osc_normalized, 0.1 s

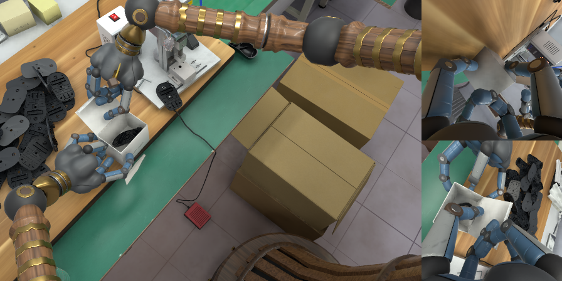R 806 17 148, 9 57 -82, 98 -22 -4, 57, tips 0 -37 179, -25 0 117, 0 40 179, 9 0 160. L 728 69 71, 6 -87 -49, 100 7 0, 86, tips 0 53 179, 55 0 179, 0 -52 179, 26 0 114. Camera 323 290 1011, 20 -39 -90, -78 -61 9

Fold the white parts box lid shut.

[0.000, 0.000, 0.000, 0.000, 0.000, 0.000, 0.41, 0.000, 0.000, 0.000, 0.000, 0.000, 0.000, 0.000, 0.000, 0.000, 0.000, 0.000, 0.000, 0.000, 0.000, 0.000, 0.000, 0.000, 0.000, 0.18, 0.000, 0.000, 0.000, 0.000, 0.000, 0.000, 0.000, 0.007, 0.000, 0.000, 0.000, 0.000]
